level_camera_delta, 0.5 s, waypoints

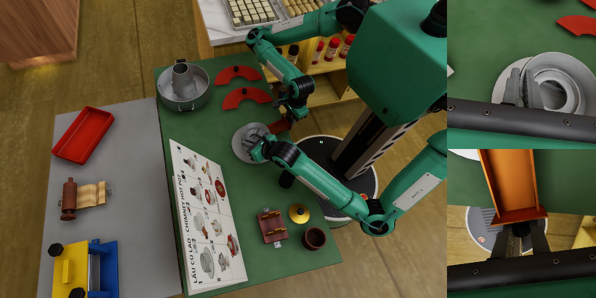R 266 931 661, 0 100 0, -47 0 88, 23. L 71 895 535, -58 57 58, 71 0 71, 7. Base. Camera 970, -2 87 49, 100 2 0

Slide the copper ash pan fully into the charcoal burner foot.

R509504484500505500478 L500501500500500499493 B500500500
